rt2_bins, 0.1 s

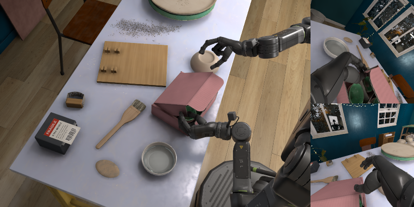R 456 -113 222, 41 59 -70, 89 -42 17, 60, tips 15 9 125, 24 84 125, 6 84 125, -10 40 66, -21 39 60. L 424 98 119, 92 -34 -18, -32 -94 15, 0, tips 15 -38 124, 24 -52 125, 7 -54 125, -10 -43 56, -22 -42 50. Base. Camera 193 682 1114, 29 -47 -83, -82 -57 4

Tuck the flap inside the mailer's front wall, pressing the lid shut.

0 125 138 129 118 132 138 95 128 128 128 128 128 128 128 128 128 128 128 128 128 128 128 128 128 128 128 128 128 254 128 128 128 128 128 128 128 128 128 128 128 128 128 128 128 128 128 128
